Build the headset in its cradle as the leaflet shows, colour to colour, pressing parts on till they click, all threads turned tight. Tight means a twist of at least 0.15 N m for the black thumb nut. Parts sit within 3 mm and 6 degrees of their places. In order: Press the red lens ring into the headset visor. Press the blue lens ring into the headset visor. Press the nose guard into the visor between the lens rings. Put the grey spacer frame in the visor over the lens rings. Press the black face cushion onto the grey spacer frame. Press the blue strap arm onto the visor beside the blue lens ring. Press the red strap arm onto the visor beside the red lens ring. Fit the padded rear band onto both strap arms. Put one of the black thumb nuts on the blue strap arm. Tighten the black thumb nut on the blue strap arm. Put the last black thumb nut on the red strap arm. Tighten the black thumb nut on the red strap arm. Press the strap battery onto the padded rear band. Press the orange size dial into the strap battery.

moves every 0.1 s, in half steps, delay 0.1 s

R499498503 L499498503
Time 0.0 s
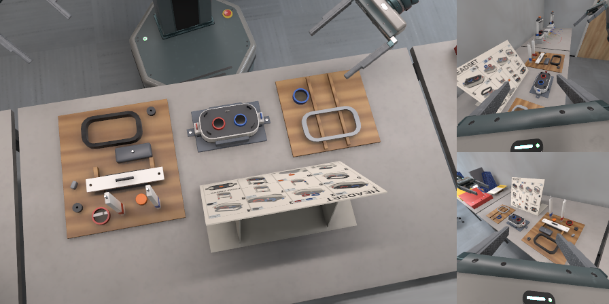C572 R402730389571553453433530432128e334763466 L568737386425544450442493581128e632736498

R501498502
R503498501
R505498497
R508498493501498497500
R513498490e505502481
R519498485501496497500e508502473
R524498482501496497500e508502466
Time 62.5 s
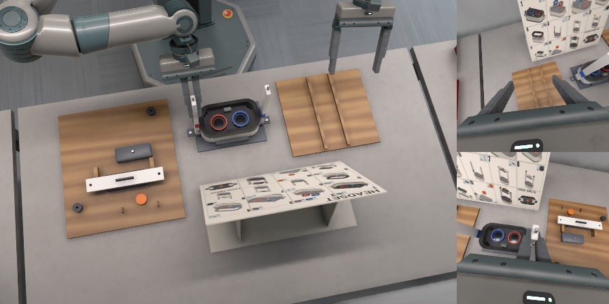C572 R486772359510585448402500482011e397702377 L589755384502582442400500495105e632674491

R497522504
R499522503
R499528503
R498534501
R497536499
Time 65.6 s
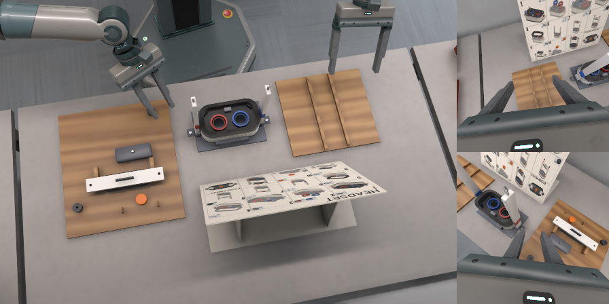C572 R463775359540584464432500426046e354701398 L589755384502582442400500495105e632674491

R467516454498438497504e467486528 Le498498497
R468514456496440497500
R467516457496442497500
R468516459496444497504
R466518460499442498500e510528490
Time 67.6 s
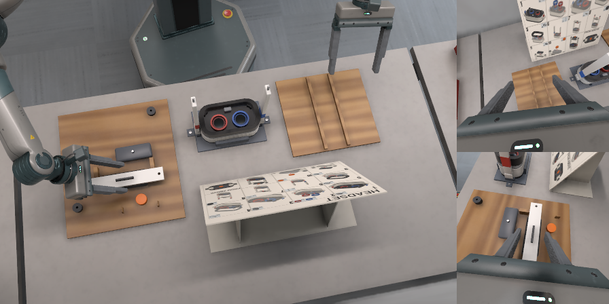C572 R436797322556582510518500402063e366717391 L589755384502582443400500495105e632674491

hold
hold
R502496503
hold
hold
R501496502
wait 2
R506514503
R511528503
R512538505
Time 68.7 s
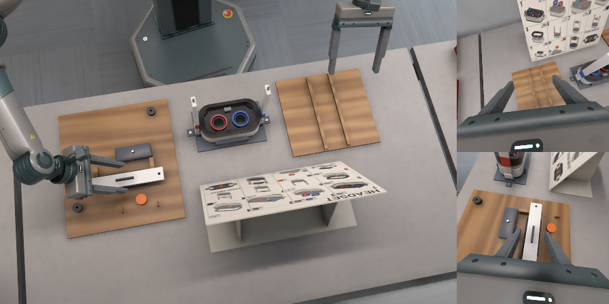C572 R436798322556582510518500402063e367717390 L589755384503582443400500495105e632674491

R511534503
R506524503
R504510503500500500474
hold
hold
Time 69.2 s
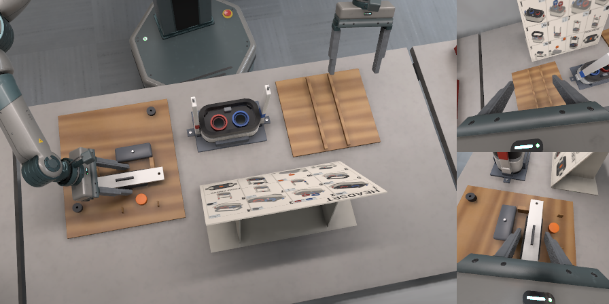C572 R438804322556582510518500402049e369720390 L589755384502582443400500495105e632674491

hold
R500492504
R502466503e500480496
R505434504e491462500
R525398507
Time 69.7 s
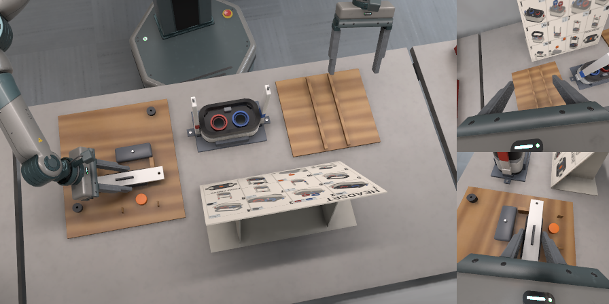C572 R438800322556582510518500402049e368717390 L589755383503582443400500495105e632674491

R550378516
R584376524
R610386532
R624396538e532450480
R627400543e538448478 Le497500495
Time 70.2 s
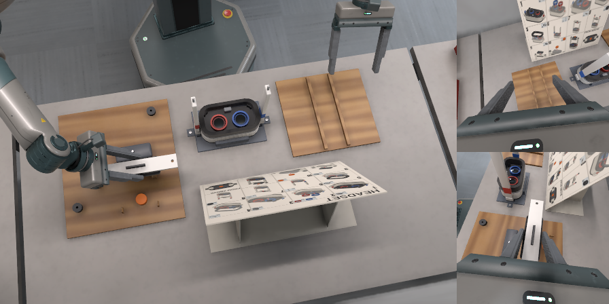C572 R457775327556582510518500402049e368706388 L589755383502582443400500495105e632674491

R627398550e541446479
R625398556e544448480
R621398561e545446482
R618400567
R613400574
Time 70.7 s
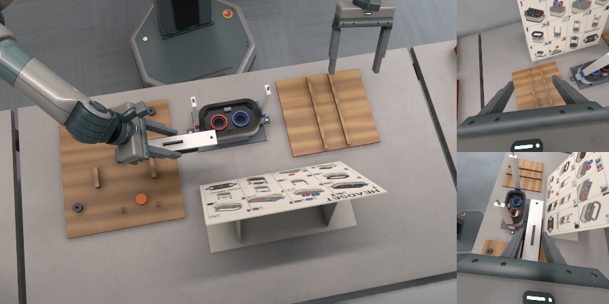C572 R480756337556582510518500402049e376694385 L589755383503582442400500495105e632674491

R608402582
R602402592
R599408598e548438491
R595432605499498498500e551442492
R592466602
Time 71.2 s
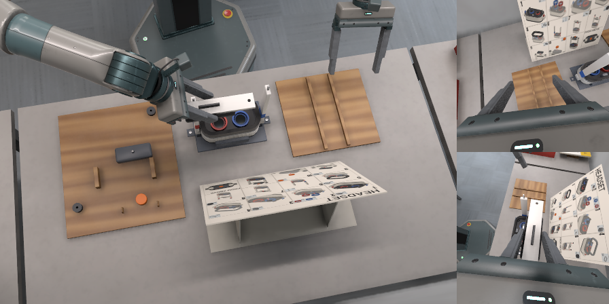C572 R502738355556582510518500402049e386681383 L589755384502582443400500495105e632674491

R570516580
R543554552
R519568526
R504564511
R498540505
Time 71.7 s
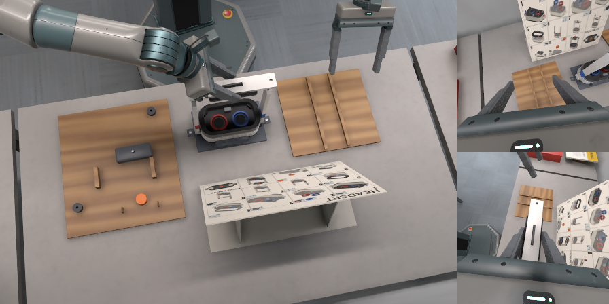C572 R512746366556582510519500402049e391683381 L589755383502582443400500495105e632674491

R497520504
hold
hold
hold
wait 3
R497498502
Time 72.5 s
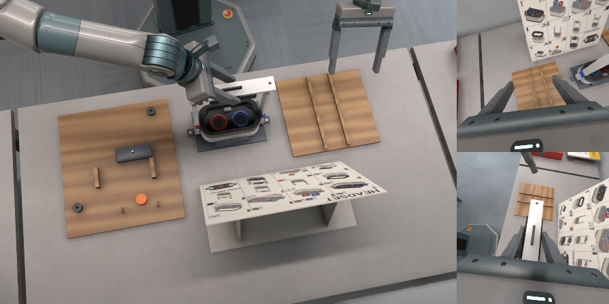C572 R511749366556582510519500402049e391684380 L589755384502582442400500495105e632674491

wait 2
R498502501
R498506501
R498510501
R497514504
R497516504
R497518504
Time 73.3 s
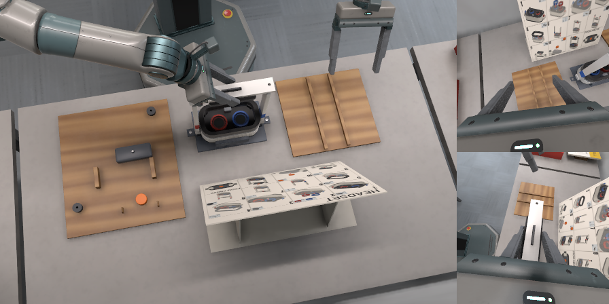C572 R511752366556582510519500402049e391685380 L589755384502582443400500495105e632674491

R498518501
R498516501
R498516501
R499516503
hold
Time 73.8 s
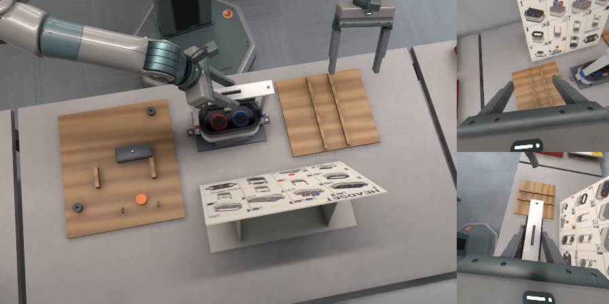C572 R511755366556582510519500402049e391688380 L589755384502582443400500495105e632674491

hold
R498502501
hold
R498502501
hold
R498498501
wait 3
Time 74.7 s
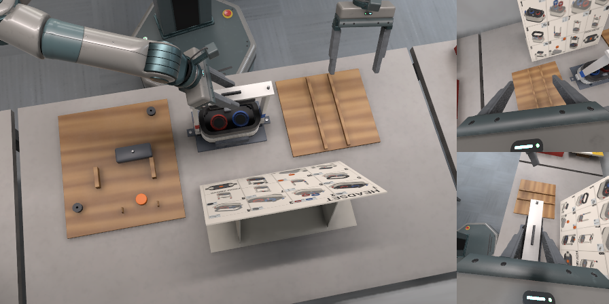C572 R511756366556582511519500402049e391688380 L589755384502582443400500495105e632674491

R499498503500500500510
hold
hold
hold
R493490499
R478472498
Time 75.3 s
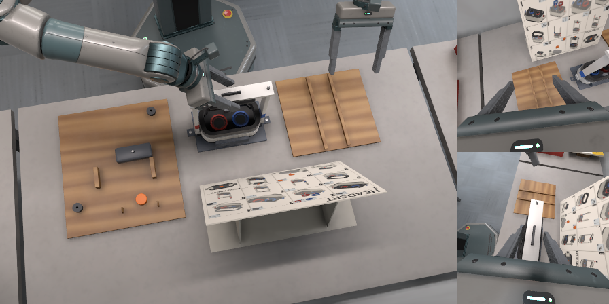C572 R511756366556582511519500402059e391688380 L589755384502582443400500495105e632674491

R456448495501498502500
R428420494498490505500
R402410500497480511500
R375420510495466519500
R357448523491456525497e443472530
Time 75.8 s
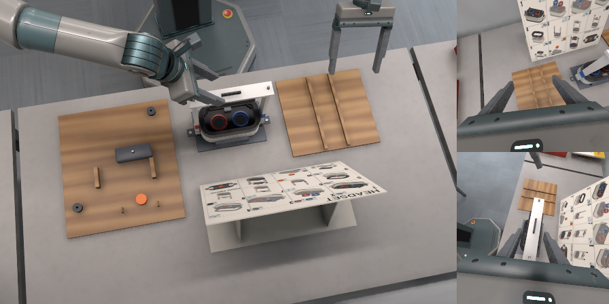C572 R493741366549586515530499405059e381683384 L589755384502582442400500495105e632674491

R345486534489448529500e443482530
R344522541487444530496e443492530
R352558546484444529500
R366586543482444529496
R387612536481444527500
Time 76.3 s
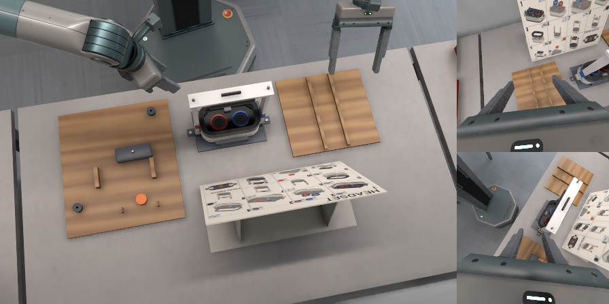C572 R464749373525595519564498423048e368682391 L589755384502582442400500495105e632674491

R410630528478442526496
R433644519477444524500e506540490
R451650511475444521497
R467648507474448519500
R479642503476452514500
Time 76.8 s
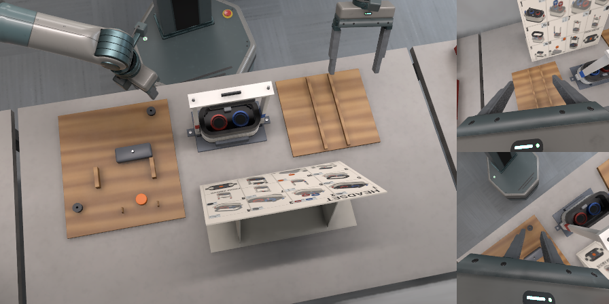C572 R452779376504600508589500453041e367691390 L589755384502582443400500495105e632674491

R489626501480464509500
R496608500487476505500e527546483
R498584501492486502500
R498562501
R498536501
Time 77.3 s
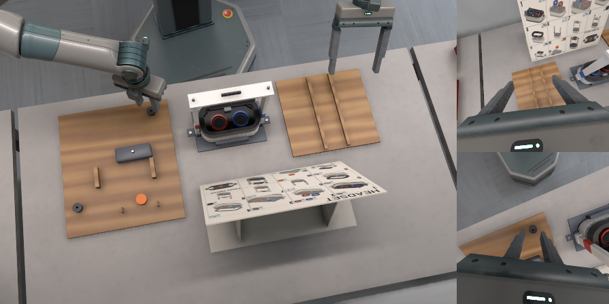C572 R451799376500600500594500467041e372700387 L589755384502582443400500495105e632674491

hold
hold
hold
R501514502
R501530502
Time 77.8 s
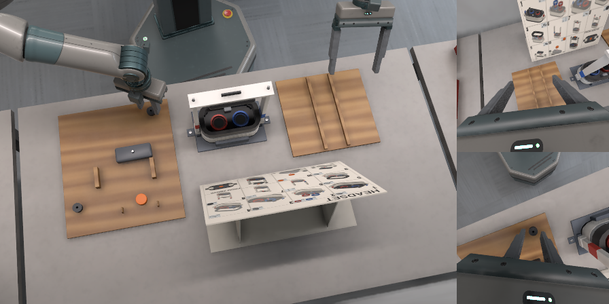C572 R451800376500600500594500467041e372702386 L589755384502582443400500495105e632674491

R499538503
R499536503
R499524503
R499512503500500500478
hold
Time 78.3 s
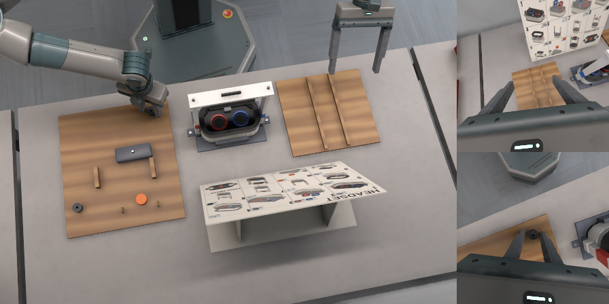C572 R451807376500600500594500467035e373705386 L589755384502582443400500495105e632674491

hold
hold
R499494503
R501470502
R503438501
R513400507500494500500e504446500
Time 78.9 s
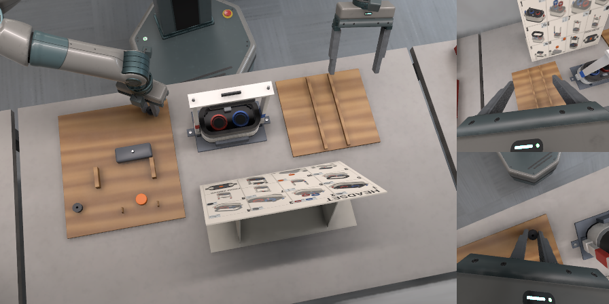C572 R451803376500600500594500467025e373704386 L589755383502582443400500495105e632674491

R527374512500484500500e516432496
R556370522500470500500e544428484
R583378529500458500500
R607394536500448500500
R620408538501444502500
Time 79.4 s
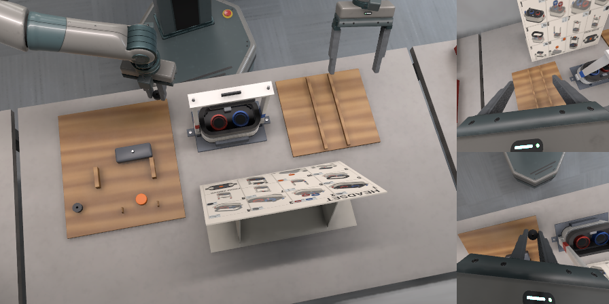C572 R466777381500600500600500492025e381690383 L589755384503582443400500495105e632674491

R628414536500444500500
R632416531500444500500e634450473
R634414521500444500500e633450480
R633414513500442500500e628452488
R633414496499442498500e628460495
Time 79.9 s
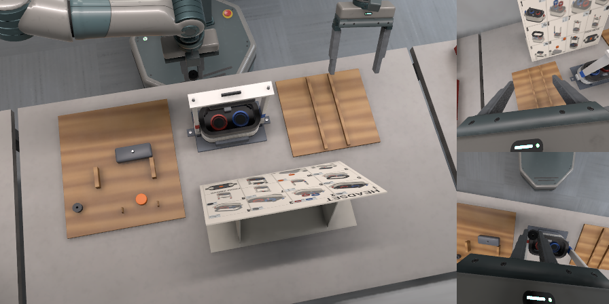C572 R493760385499600500595501532025e407680378 L589755384502582443400500495105e632674491

R632416486499442498500e624468500
R629418469499444498500e622474505
R625420457499444498500e622480509
R622428448499448498500e618486514
R616440444499452498500
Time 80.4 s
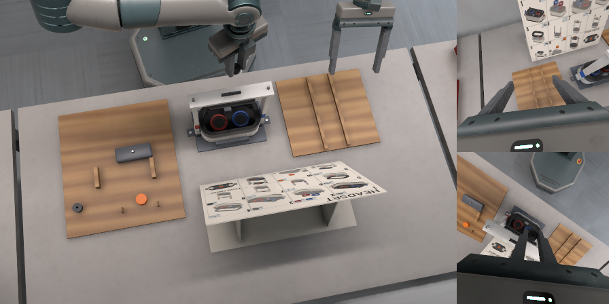C572 R517745379499600501577500563025e432674379 L589755384502582443400500495105e632674491

R600468449499464498500
R580498459499476498500
R552526473499486498500
R523538485
R506532494
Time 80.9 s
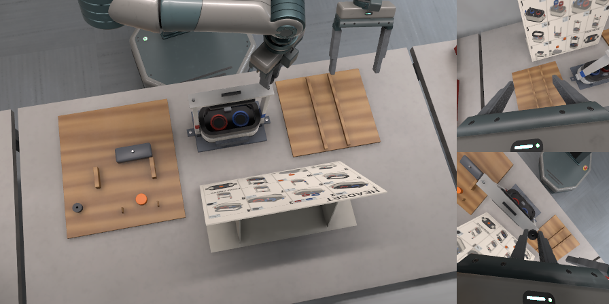C572 R533744371500600501565499576025e448676381 L590755384502582443400500495105e632674491

hold
hold
hold
hold
R496502500
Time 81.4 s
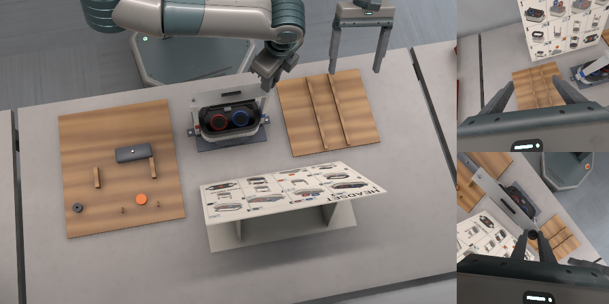C572 R534747371500600501564499576025e449678381 L589755384502582442400500495105e632674491

R496506500
R496506500
R497506502
R497508502
R497512502
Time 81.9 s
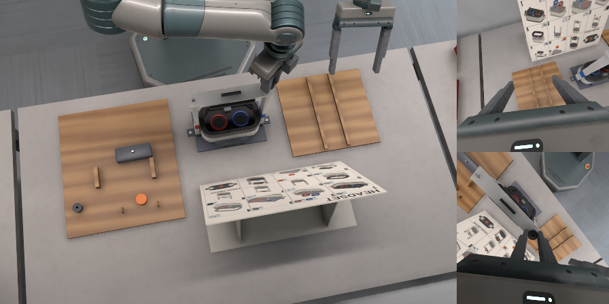C572 R533748370500600501564499576025e448679381 L589755384502582442400500495105e632674491

R497514502
R497512502498508501500
R497510502498546501500
R498506501500592500500e505490504
R498504501499626498500
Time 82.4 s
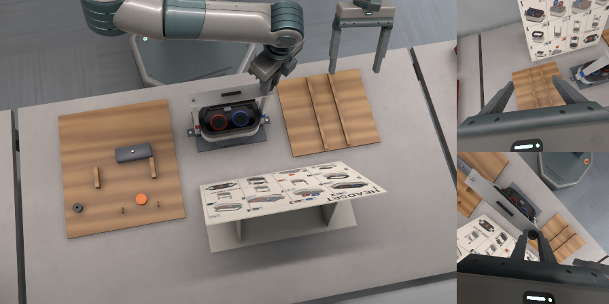C572 R533751370500600500584500554025e449679381 L589755384502582442400500495105e632674491

R498504501500642500500
R498504501500646500500
R498504501500648500500
R497504502500650500500e507478508
R497504502500652500500
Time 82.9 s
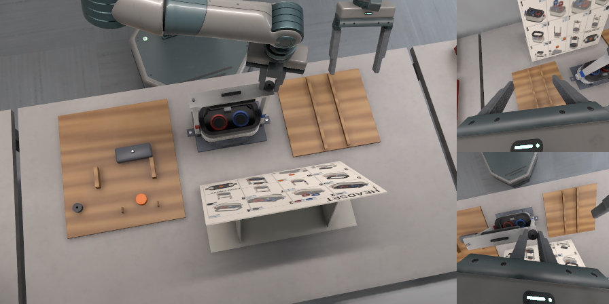C572 R533751370500600500594500465025e449675382 L589755384502582442400500495105e632674491

R497504502500654500500
R498504501500656500500
R498504501500658500500
R498504501500658500500e512472514
R497504502500656500500
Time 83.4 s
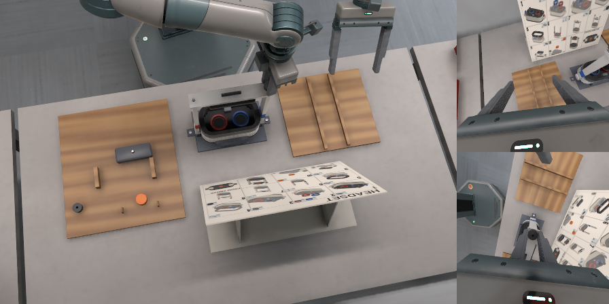C572 R533751370500600500501500400025e450669384 L589755384502582442400500495105e632674491

R497504502500656500500
R497504502500656500500
R498504501500656500500e520468519
R498504501500656500500
R498504501500656500500
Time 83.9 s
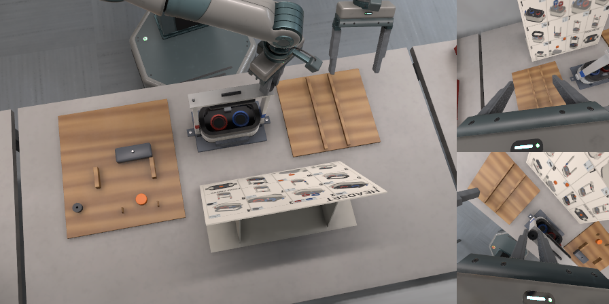C572 R533751370500600500417500444025e453661388 L589755384502582442400500495105e632674491

R498504501500658500500
R497504502500658500500
R497504502500656500500e529462532
R497504502500656500500
R498504501500656500500
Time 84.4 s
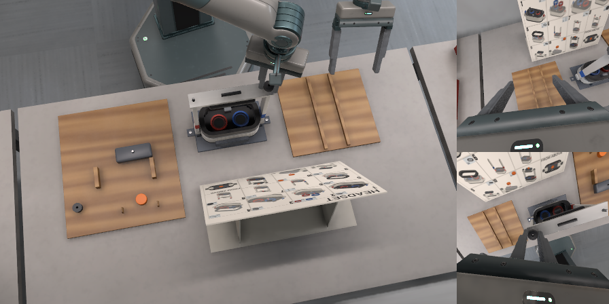C572 R533751370500600500413500549025e457653394 L589755384502582442400500495105e632674491

R498504501500656500500
R497504502500622500500
R497504502500574500500
hold
hold
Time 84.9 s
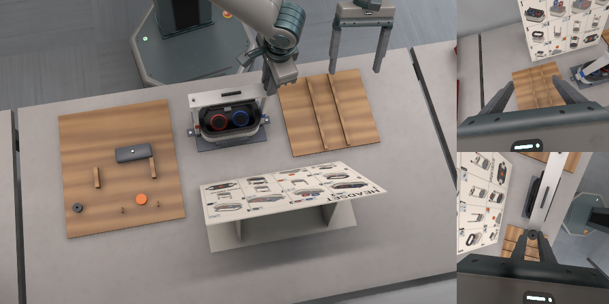C572 R533751370500600500470500595025e461647399 L589755384502582442400500495105e632674491

hold
hold
R497502502500450500510e484532472
R497500502500400500509
R498498501500362500500
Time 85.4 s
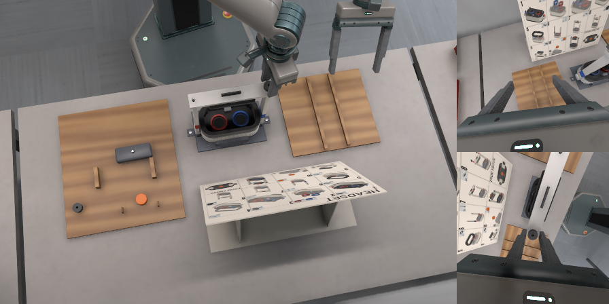C572 R533751371500600500451500587035e459650396 L590755384502582442400500495105e632674491

R497494499500348500500
R498496501499344498500
R497496504500344500500
R497498502500344500500
R498498501500342500500
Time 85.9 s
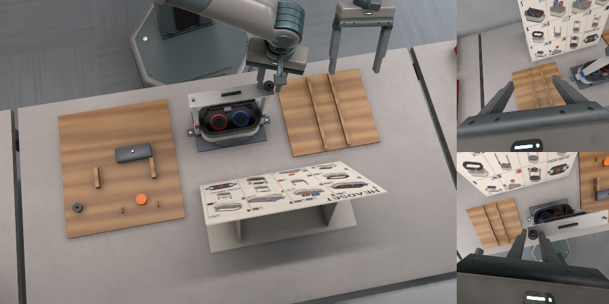C572 R533751371499600500400499497034e454659389 L589755384502582442400500495105e632674491

R497500499500342500500
R497500502500342500500
R497498502500346500500e493538483
R497498502502348499500
R499498503502350499500
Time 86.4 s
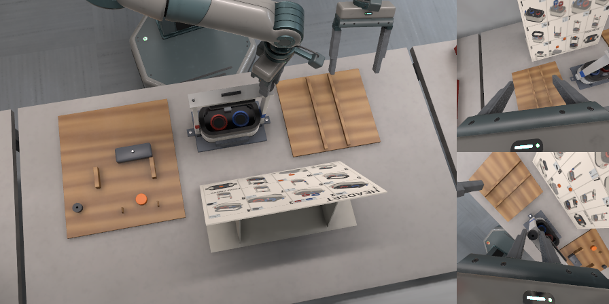C572 R533751370500600500468500405034e451667385 L589755384502582442400500495105e632674491

R498498501500350500500
R497498502500350500500
R497498502500350500500e497530490
R497498502500350500500
R497498502500348500500
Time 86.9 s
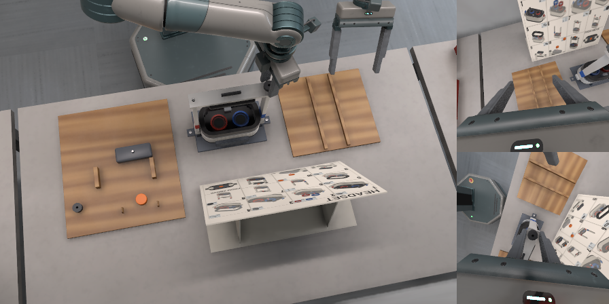C572 R533751370500600500559500420034e449673382 L589755384502582442400500495105e632674491

R497500502500348500500
R497500502500350500500
R498498501500350500500e504524495
R498498501500350500500
R498498501500350500500
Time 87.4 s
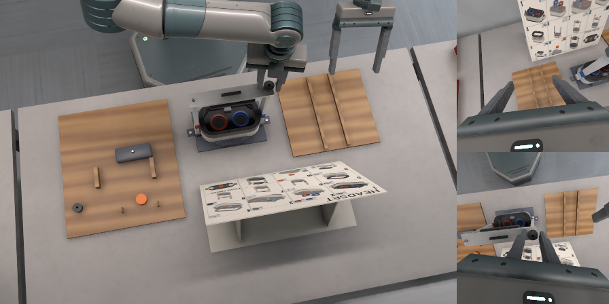C572 R533751370500600500599500513034e448678381 L589755384502582443400500495105e632674491

R497498502500350500500
R496498500500368500485
R497498502500410500500
R497498502
hold
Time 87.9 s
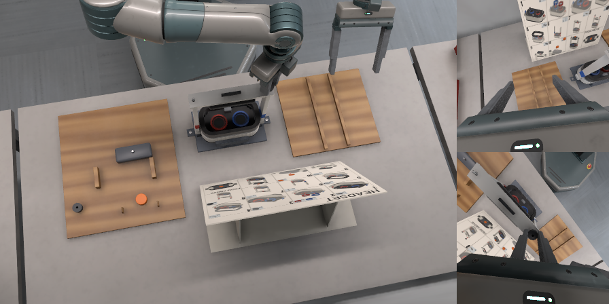C572 R533751370500600500558500581025e448682380 L589755384502582443400500495105e632674491

R498498501498514501500
R498498501500560500494e509488504
R498498501500606500500
R497498502500634500500
R497498502500646500500
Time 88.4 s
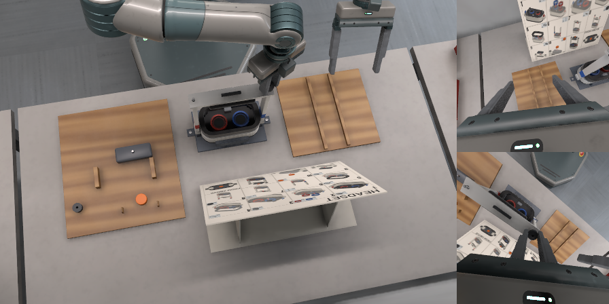C572 R533751370500600500588500547025e448680381 L589755384502582442400500495105e632674491

R497498502500648500500
R497498502500650500500
R498498501500650500500e509476509
R498498501500650500500
R498498501500650500500
